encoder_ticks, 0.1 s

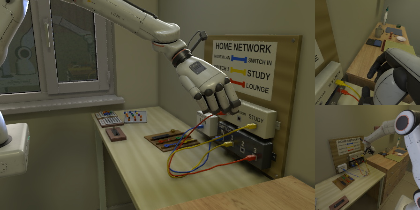R joints 17 27 91 -63 44 109, 749 -305 237, 47 -1 -88, -3 -100 0, 13, tips 24 42 155, 25 91 156, 9 62 103, -14 56 89, -31 56 82. Torso joints 529. Base. Camera 262 -917 462, 38 89 -26, 92 -40 0
2241,2356,3082,1331,2544,3285,13,24,42,155,25,91,156,9,62,103,-14,56,89,-31,56,82,529,0,0,2048

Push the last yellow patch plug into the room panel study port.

2244,2339,3097,1340,2548,3270,13,23,43,155,25,90,156,9,62,105,-14,56,92,-30,56,83,529,0,0,2048
